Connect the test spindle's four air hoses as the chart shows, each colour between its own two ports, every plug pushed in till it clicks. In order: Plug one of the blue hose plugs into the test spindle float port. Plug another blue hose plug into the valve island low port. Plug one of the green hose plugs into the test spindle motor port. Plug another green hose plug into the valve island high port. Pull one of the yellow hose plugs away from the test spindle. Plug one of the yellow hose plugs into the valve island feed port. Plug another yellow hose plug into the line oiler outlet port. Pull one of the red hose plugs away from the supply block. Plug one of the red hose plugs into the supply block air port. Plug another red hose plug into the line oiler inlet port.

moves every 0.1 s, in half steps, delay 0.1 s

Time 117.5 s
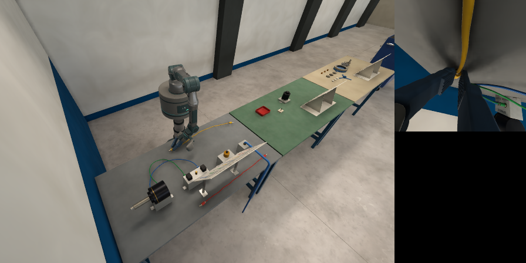C546 R452796484434562457555500416011e491661522

hold
hold
R499500502501500498518
R499496502
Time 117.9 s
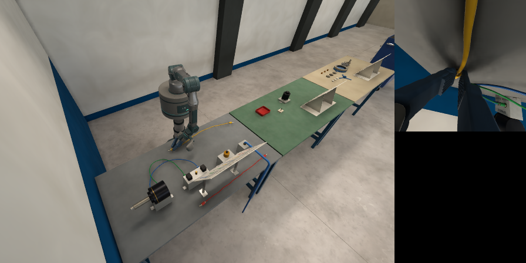C546 R452796484435562457555500416012e490661522

R499484502
R501468503
R500450504
R501442503
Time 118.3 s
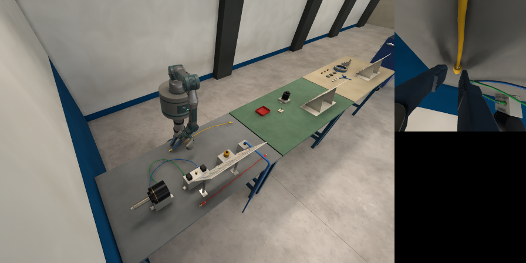C546 R452790484435563457555500416029e490655523

R499446502
R499458502
R499476502
R501490503
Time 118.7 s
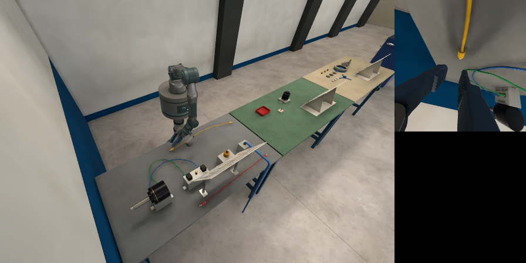C546 R452781484435563457555500416029e488647526

R501496503
hold
hold
R497516501
R494536499500502500500
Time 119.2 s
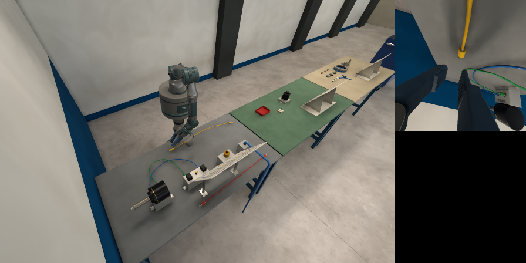C546 R452781484435563457555500416029e489648526

R493546496
R495544497498502499500
R497536501498502499500
R498528503500502500500
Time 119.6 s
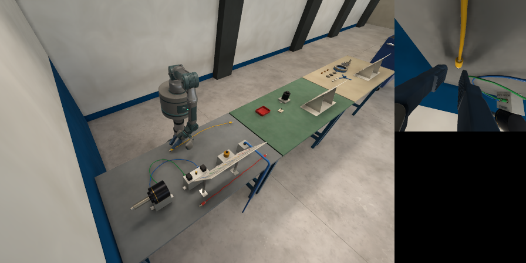C546 R450790483434563458553500415029e489655523

R499520502
R499512502
R501504503
R501500503
